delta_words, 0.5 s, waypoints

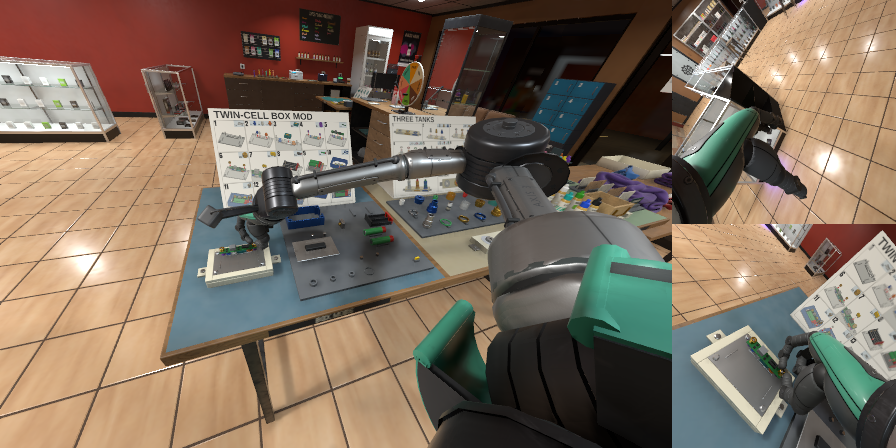R -157 364 397, -4 100 4, -61 -6 79, 0, tips 11 38 106, 25 54 108, 7 44 72, -10 41 65, -21 40 59. L -543 102 -3, 0 100 0, 95 0 -31, 96, tips 15 12 123, 21 -106 124, 4 -106 125, -13 -107 122, -28 -104 102. Base. Head -40 30. Camera 400, 5 58 81, 100 -9 0

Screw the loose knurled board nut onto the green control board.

R down 1 near 1t509503498i495497498m500500499r500500499l500500499 L left 1 B500500500
